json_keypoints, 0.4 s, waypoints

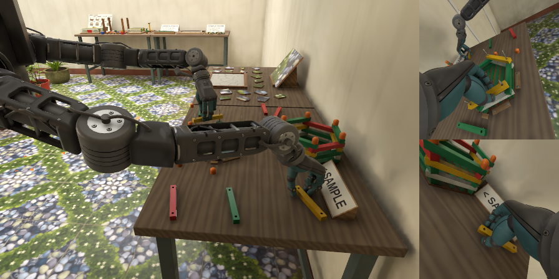R 734 -502 816, 0 -1 -100, 99 -14 0, 28, tips 15 25 125, 24 68 126, 6 68 125, -10 40 66. L 627 -70 884, -1 -3 -100, -1 100 -3, 11, tips 15 -34 124, 23 -59 125, 6 -60 125, -10 -43 56. Base. Camera 290 -913 1280, 34 81 -48, 92 -39 -1
{"right": {"points": [734.1, -500.3, 936.2, 710.6, -498.3, 816.1, 758.3, -504.8, 816.3], "thumb": [15.1, 25.3, 124.6], "index": [23.6, 68.5, 125.9], "middle": [6.2, 68.4, 125.2], "ring": [-10.0, 40.4, 65.9]}, "left": {"points": [628.3, -66.9, 1004.2, 626.8, -54.6, 883.8, 627.0, -85.3, 884.6], "thumb": [14.7, -33.9, 124.3], "index": [23.2, -59.4, 125.2], "middle": [6.1, -59.8, 124.7], "ring": [-9.9, -43.1, 56.1]}, "base": [0.0, 0.0, 0.000]}

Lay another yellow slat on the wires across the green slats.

{"right": {"points": [733.6, -501.2, 936.4, 710.5, -498.4, 816.3, 758.2, -504.8, 816.6], "thumb": [15.0, 25.4, 124.6], "index": [23.6, 68.3, 125.9], "middle": [6.2, 68.8, 125.4], "ring": [-10.0, 40.4, 66.0]}, "left": {"points": [627.9, -67.8, 988.3, 626.7, -60.4, 868.1, 626.8, -80.4, 868.5], "thumb": [16.1, -50.7, 118.4], "index": [21.8, -50.3, 121.9], "middle": [5.3, -51.4, 121.0], "ring": [-9.8, -43.2, 56.1]}, "base": [-0.2, 0.1, 0.001]}
